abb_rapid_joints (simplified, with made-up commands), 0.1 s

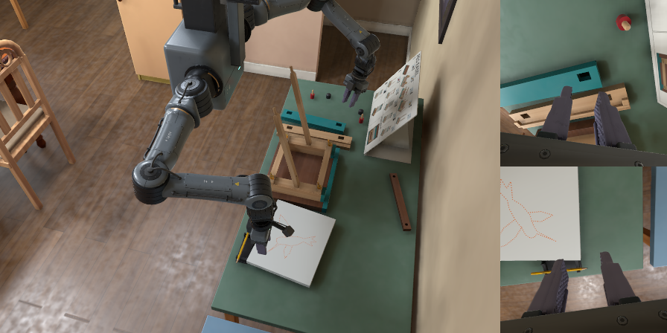R joints 98 94 -106 115 -79 -3 -71, 334 -501 226, 5 3 -100, 2 -100 -3, 42. L joints 94 46 -125 78 -62 23 -1, 494 359 139, -17 -19 -97, 83 -55 -4, 30. Torso joints 475. Base. Camera 528 -1223 1464, -20 63 -75, 96 28 -2
T_ROB_R: MoveAbsJ [97.6,93.9,-105.9,114.8,-79.2,-3.5,-70.6], v10, fine, tool0;
T_ROB_R: g_MoveTo 41.6;
T_ROB_L: MoveAbsJ [93.7,46.5,-124.5,77.9,-61.7,23.2,-0.7], v10, fine, tool0;
T_ROB_L: g_MoveTo 30.0;
Set_torso [475.1];
Set_base [0.0,0.0,0.0];

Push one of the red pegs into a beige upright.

T_ROB_L: MoveAbsJ [90.7,41.8,-125.0,70.0,-58.3,17.0,0.1], v400, fine, tool0;
Set_base [0.1,-0.1,0.0];
